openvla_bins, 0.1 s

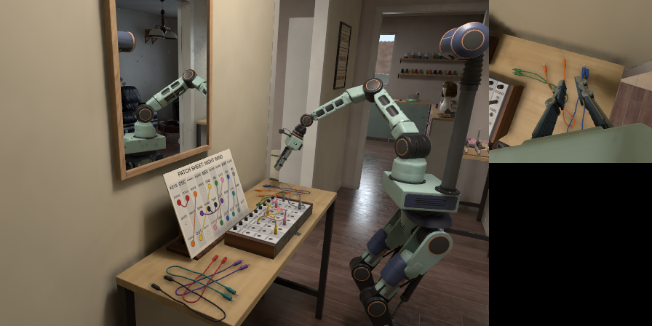R 179 16 1828, -50 84 21, -7 -28 96, 24. Base. Camera 1450, 3 -96 -28

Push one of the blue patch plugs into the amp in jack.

131 134 136 128 139 138 44 128 128 128
